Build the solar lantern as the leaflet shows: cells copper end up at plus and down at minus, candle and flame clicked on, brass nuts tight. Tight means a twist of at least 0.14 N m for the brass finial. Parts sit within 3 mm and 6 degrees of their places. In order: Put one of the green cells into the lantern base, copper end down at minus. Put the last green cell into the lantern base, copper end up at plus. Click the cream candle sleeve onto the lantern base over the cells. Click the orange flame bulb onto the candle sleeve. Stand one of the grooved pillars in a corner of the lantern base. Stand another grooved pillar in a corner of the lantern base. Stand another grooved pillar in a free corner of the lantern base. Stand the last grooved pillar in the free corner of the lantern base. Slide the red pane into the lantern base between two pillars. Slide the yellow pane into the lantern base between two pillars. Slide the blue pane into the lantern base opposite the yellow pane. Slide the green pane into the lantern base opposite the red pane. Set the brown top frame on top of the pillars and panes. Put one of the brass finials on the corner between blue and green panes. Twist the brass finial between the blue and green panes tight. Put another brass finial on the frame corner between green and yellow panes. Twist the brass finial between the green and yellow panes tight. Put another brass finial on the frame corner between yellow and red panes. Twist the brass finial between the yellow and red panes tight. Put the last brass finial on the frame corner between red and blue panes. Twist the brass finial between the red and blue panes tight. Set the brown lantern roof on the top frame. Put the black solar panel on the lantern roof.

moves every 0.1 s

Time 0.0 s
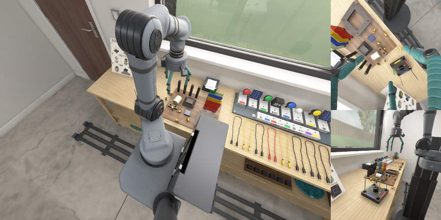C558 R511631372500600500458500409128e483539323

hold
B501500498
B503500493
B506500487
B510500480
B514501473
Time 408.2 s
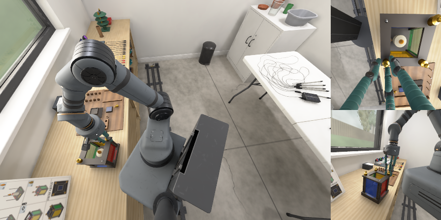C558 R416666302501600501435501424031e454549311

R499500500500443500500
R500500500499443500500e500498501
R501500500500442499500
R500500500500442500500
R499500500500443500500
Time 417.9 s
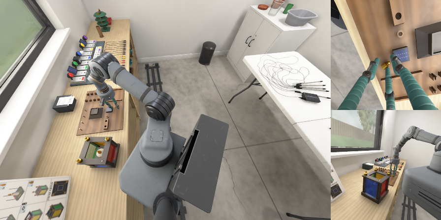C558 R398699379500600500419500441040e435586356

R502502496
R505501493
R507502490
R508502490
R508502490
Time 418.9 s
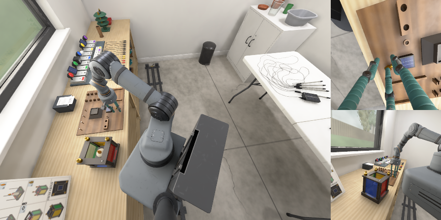C558 R403699372500600501419500441040e438582352

R501497499
R501490500499500500496
R496484507
R492483513
R490486514
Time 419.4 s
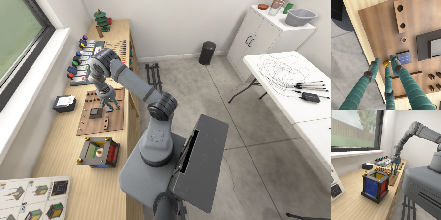C558 R402694374499600501419500441036e439579353

R492491511
R496495506
hold
hold
hold
hold
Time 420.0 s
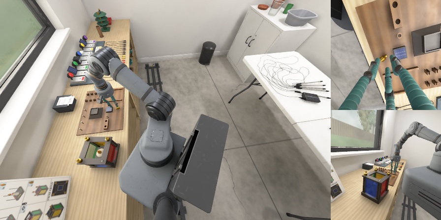C558 R400691377500600500420500441036e438578354

R501507500500502500500
R501514500500503500500
R501522500500503500500
R501526499500503500500e498519502
R501523499
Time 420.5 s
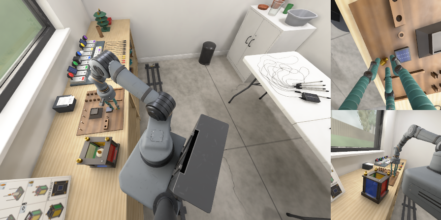C558 R400698377500600500417500444036e437585355

R501515500
R500507500
hold
R500500500
R501500500500500501464
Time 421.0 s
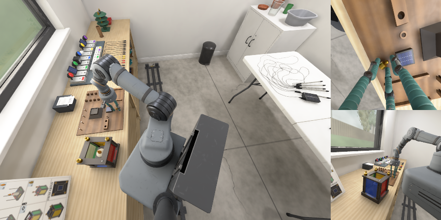C558 R400704377500600500417500445036e436588356

hold
R500500500
hold
hold
hold
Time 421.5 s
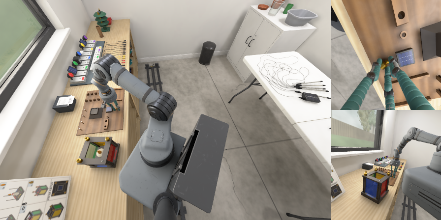C558 R400704377499600500417499445025e437588356

hold
hold
hold
hold
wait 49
R500493500
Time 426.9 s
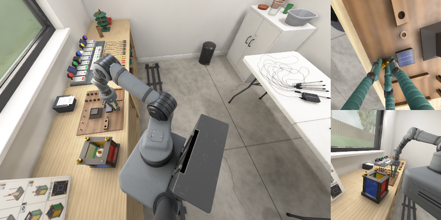C558 R400704377499600500417499445025e437588356

R500485500501498499500
R500474499505488499500
R500465496509476498500
R501460490513466496500
R501460483515461494500
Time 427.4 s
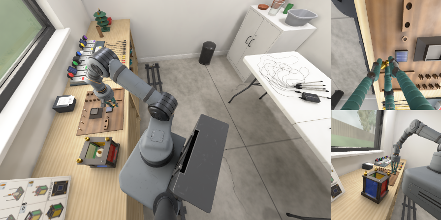C558 R400689375499599513439510421025e440575347

R501462476516459491500
R501465471516459488500
R501470466516460485500
R501474463517461483500
R501476461517461480500e495490456
